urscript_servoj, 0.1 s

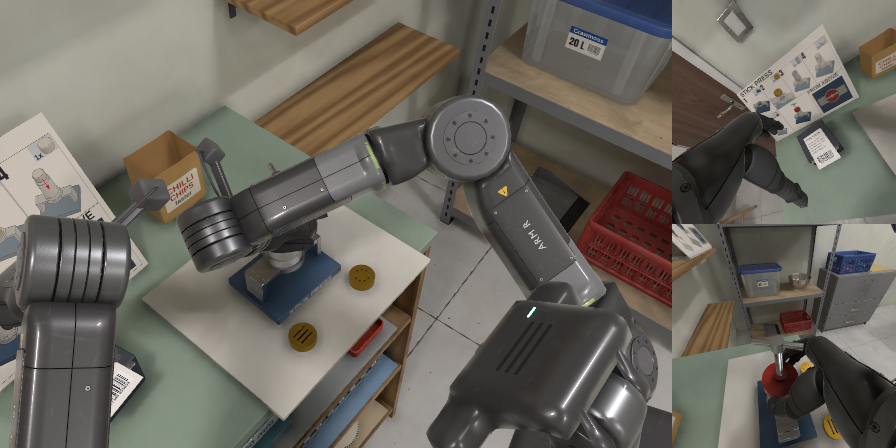R joints 145 14 -130 84 -76 114 12, 556 -239 170, 44 -41 -80, -67 -74 0, 57, tips 14 11 124, 24 84 125, 6 84 126, -10 42 56, -22 42 51. L joints 131 21 -76 73 79 -98 50, 601 92 298, 0 0 -100, -100 0 0, 96, tips 15 12 123, 21 -106 124, 4 -106 125, -13 -107 122, -28 -104 102. Torso joints 143. Base. Camera 199 254 858, 31 -58 -76, -87 -49 2
servoj([2.5272, 0.2409, -2.2620, 1.4694, -1.3207, 1.9859, 0.2071]) # right
rq_move(103) # right
set_thumb([0.014, 0.011, 0.124]) # right
set_index([0.024, 0.084, 0.125]) # right
set_middle([0.006, 0.084, 0.126]) # right
set_ring([-0.010, 0.042, 0.056]) # right
set_little([-0.022, 0.042, 0.051]) # right
servoj([2.2943, 0.3692, -1.3316, 1.2662, 1.3789, -1.7031, 0.8674]) # left
rq_move(0) # left
set_thumb([0.015, 0.012, 0.123]) # left
set_index([0.021, -0.106, 0.124]) # left
set_middle([0.004, -0.106, 0.125]) # left
set_ring([-0.013, -0.107, 0.122]) # left
set_little([-0.028, -0.104, 0.102]) # left
set_torso([0.143])
set_base([0.000, 0.000, 0.0000])

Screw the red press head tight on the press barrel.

servoj([2.6140, 0.3771, -2.2326, 1.7486, -1.5078, 1.8265, 0.0376]) # right
rq_move(88) # right
set_thumb([0.014, 0.007, 0.124]) # right
set_index([0.024, 0.087, 0.125]) # right
set_middle([0.006, 0.087, 0.126]) # right
set_little([-0.021, 0.042, 0.051]) # right
set_base([0.000, 0.000, -0.0001])
